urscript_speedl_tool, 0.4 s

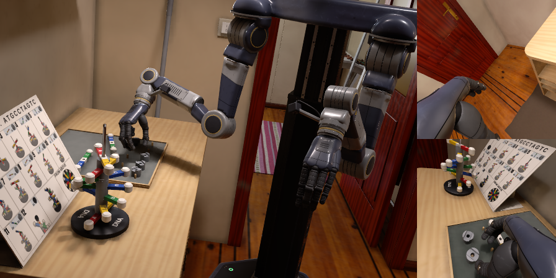R -165 579 1401, 27 93 -26, -70 0 -71, 40, tips 14 19 124, 24 74 125, 6 75 125, -10 40 66, -21 40 59. L 292 466 952, 0 100 0, 41 0 91, 96, tips 15 12 123, 21 -106 124, 4 -106 125, -13 -107 122, -28 -104 102. Base. Camera 1417, 4 35 93, 99 -12 0

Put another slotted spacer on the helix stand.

speedl(in_tool([0.004, 0.001, 0.023, 0.00, 0.00, 0.00]), a=5) # right
rq_move(148) # right
set_thumb([0.000, 0.000, 0.000]) # right
set_index([0.000, 0.000, 0.000]) # right
set_middle([0.000, 0.000, 0.000]) # right
set_ring([0.000, 0.000, 0.000]) # right
set_little([0.000, 0.000, 0.000]) # right
speedl(in_tool([0.000, 0.000, 0.000, 0.00, 0.00, 0.00]), a=5) # left
rq_move(0) # left
set_thumb([0.000, 0.000, 0.000]) # left
set_index([0.000, 0.000, 0.000]) # left
set_middle([0.000, 0.000, 0.000]) # left
set_ring([0.000, 0.000, 0.000]) # left
set_little([0.000, 0.000, 0.000]) # left
set_base([0.000, 0.000, 0.000])
